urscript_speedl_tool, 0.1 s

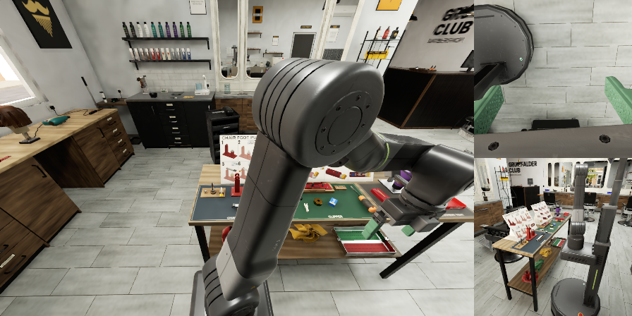R 417 420 241, 0 100 0, 100 0 8, 110. Base. Camera 1551, 0 57 82, 100 0 0

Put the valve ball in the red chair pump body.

speedl(in_tool([0.000, 0.000, 0.000, 0.00, 0.00, 0.00]), a=5)
rq_move(0)
set_base([0.007, -0.119, 0.17])
